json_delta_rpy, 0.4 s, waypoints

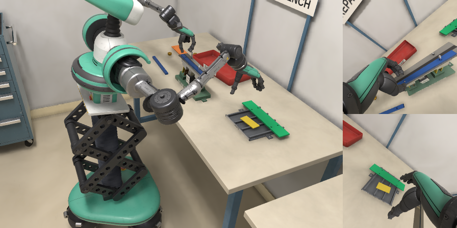R 494 -401 1070, 1 0 -100, 100 0 1, 96, tips 15 -12 123, 21 106 124, 4 106 125, -13 107 122, -28 104 102. L 446 55 1061, 0 1 -100, -100 -1 0, 28, tips 15 -25 124, 23 -68 126, 7 -68 126, -10 -40 66, -22 -39 60. Base. Camera -258 -1314 1750, 34 74 -58, 92 -40 2

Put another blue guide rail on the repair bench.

{"right": {"position": {"x": -0.2, "y": 0.0, "z": -0.2}, "rotation": {"roll": 0.1, "pitch": 0.0, "yaw": 0.0}}, "left": {"position": {"x": 8.7, "y": -59.2, "z": -13.2}, "rotation": {"roll": -0.2, "pitch": -0.2, "yaw": -0.1}, "thumb": {"thumb_x": 0.2, "thumb_y": -0.1, "thumb_z": 0.0}, "index": {"index_x": 0.0, "index_y": -0.5, "index_z": 0.0}, "middle": {"middle_x": 0.0, "middle_y": -0.1, "middle_z": 0.0}, "ring": {"ring_x": -0.1, "ring_y": 0.2, "ring_z": -0.6}, "little": {"little_x": 0.2, "little_y": 0.1, "little_z": 0.0}}}
